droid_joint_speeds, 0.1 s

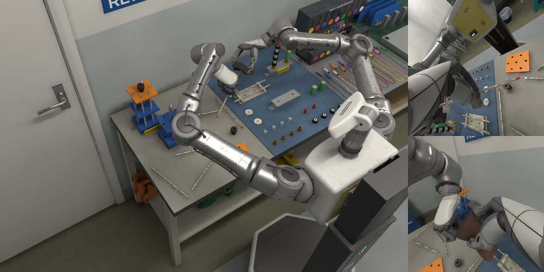R joints 89 54 -57 105 101 -53 58, 628 24 297, -31 55 -77, 87 49 0, 36, tips 13 20 135, 25 73 136, 7 71 136, -11 78 132. L joints 90 52 -59 87 137 -93 -92, 601 100 214, 14 -24 -96, 87 50 0, 0, tips 18 -43 123, 20 -59 124, 7 -48 68, -11 -47 60. Torso joints 568. Base. Camera -315 826 1362, 52 -34 -78, -54 -84 1

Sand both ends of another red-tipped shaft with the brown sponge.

[0.06, -0.29, 0.00, -0.47, 0.04, -0.09, -0.23, 0.80, 0.000, 0.000, 0.000, 0.000, 0.000, 0.000, 0.000, 0.000, 0.000, 0.000, 0.000, 0.000, 0.01, 0.00, 0.00, 0.02, 0.00, 0.01, 0.02, 1.00, 0.000, 0.000, 0.000, 0.000, 0.000, 0.000, 0.000, 0.000, 0.000, 0.000, 0.000, 0.000, 0.000, 0.000, 0.000, 0.00]
